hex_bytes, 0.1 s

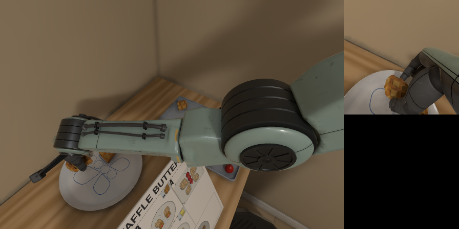R -304 525 269, -4 100 -3, -72 0 69, 30, tips 20 22 149, 20 89 150, 8 53 78, -13 51 69. Base. Camera 593, 1 74 67, 100 -2 0

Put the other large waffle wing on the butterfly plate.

8167C2838800800800DF2800800800800800800800800800800800800800800800
